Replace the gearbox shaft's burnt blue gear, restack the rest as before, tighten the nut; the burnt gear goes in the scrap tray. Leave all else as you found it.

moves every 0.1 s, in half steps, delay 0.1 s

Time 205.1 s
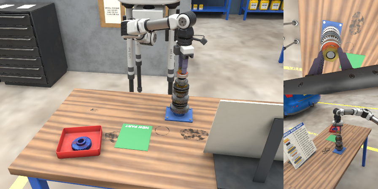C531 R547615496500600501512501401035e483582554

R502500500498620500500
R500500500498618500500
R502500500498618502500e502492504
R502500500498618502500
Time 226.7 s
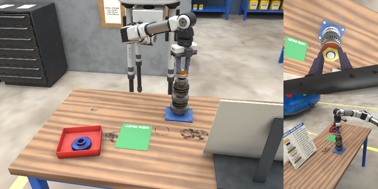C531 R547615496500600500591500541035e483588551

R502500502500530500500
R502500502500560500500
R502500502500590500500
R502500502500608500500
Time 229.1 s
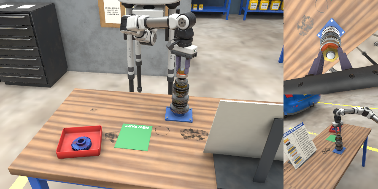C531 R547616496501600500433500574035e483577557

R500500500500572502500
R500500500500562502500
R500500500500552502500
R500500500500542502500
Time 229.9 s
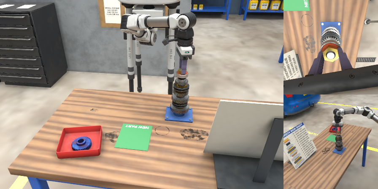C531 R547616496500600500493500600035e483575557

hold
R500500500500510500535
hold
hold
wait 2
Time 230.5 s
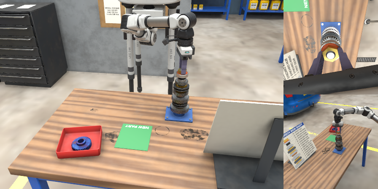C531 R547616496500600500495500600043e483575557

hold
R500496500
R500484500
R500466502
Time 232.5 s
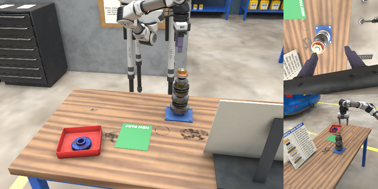C531 R543593510500600500498500600070e478567565

done
